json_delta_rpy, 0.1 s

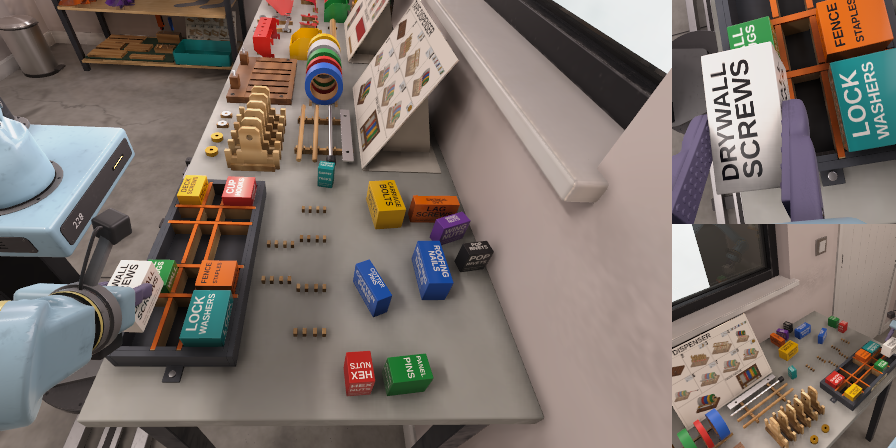R 412 -270 128, 3 73 -68, 100 -4 1, 40. Base. Camera 630 -509 510, 5 69 -73, 100 -2 6

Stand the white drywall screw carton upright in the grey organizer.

{"arm": {"position": {"x": -0.9, "y": 0.0, "z": -8.8}, "rotation": {"roll": 0.0, "pitch": 0.2, "yaw": 0.2}, "grip": 0.36}}
